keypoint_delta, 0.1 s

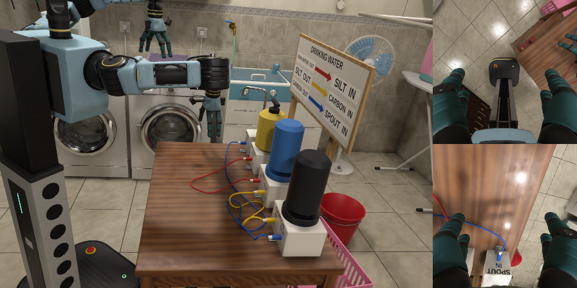R 14 526 1213, -3 100 8, -32 -9 94, 112, tips 19 -66 131, 19 66 131, -19 66 131, -19 -66 131. L -231 279 1367, 0 100 0, 82 0 -58, 112, tips 19 66 131, 19 -66 131, -19 -66 131, -19 66 131. Base. Camera 652, 4 45 89, 100 -8 0

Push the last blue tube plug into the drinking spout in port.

R476467496521492489483512474t500500500i500500500m500500500r500500500 L500500500
